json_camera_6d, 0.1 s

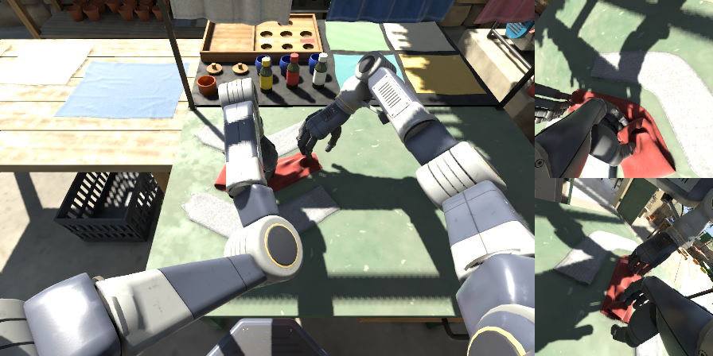R 141 -74 728, 0 57 82, -93 30 -22, 44, tips 15 17 124, 21 76 126, 4 76 125, -13 77 121, -28 79 109. L -46 -9 703, -43 44 79, -88 -40 -25, 29, tips 15 -25 124, 21 -69 126, 4 -69 125, -13 -69 122, -28 -68 110. Base. Head 0 55. Camera 1401, 0 -57 -82
{"right": {"position": [0.141, -0.074, 0.728], "rotation": [0.372, 0.761, -0.532, -0.928, 0.303, -0.216], "gripper": 0.044, "thumb": [0.015, 0.017, 0.124], "index": [0.021, 0.076, 0.126], "middle": [0.004, 0.076, 0.125], "ring": [-0.013, 0.077, 0.121], "little": [-0.028, 0.079, 0.109]}, "left": {"position": [-0.046, -0.009, 0.703], "rotation": [-0.205, 0.803, -0.559, -0.882, -0.400, -0.251], "gripper": 0.029, "thumb": [0.015, -0.025, 0.124], "index": [0.021, -0.069, 0.126], "middle": [0.004, -0.069, 0.125], "ring": [-0.013, -0.069, 0.122], "little": [-0.028, -0.068, 0.110]}, "base": [0.000, 0.000, 0.000], "head": [0.000, 0.958]}

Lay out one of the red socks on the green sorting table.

{"right": {"position": [0.141, -0.074, 0.728], "rotation": [0.372, 0.761, -0.532, -0.928, 0.303, -0.215], "gripper": 0.044, "thumb": [0.015, 0.018, 0.125], "index": [0.021, 0.076, 0.126], "middle": [0.004, 0.076, 0.125], "ring": [-0.013, 0.077, 0.121], "little": [-0.028, 0.079, 0.109]}, "left": {"position": [-0.043, -0.008, 0.702], "rotation": [-0.205, 0.803, -0.559, -0.882, -0.400, -0.251], "gripper": 0.031, "thumb": [0.015, -0.023, 0.124], "index": [0.021, -0.070, 0.125], "middle": [0.004, -0.070, 0.125], "ring": [-0.013, -0.070, 0.122], "little": [-0.028, -0.072, 0.109]}, "base": [0.000, 0.000, 0.000], "head": [0.000, 0.957]}
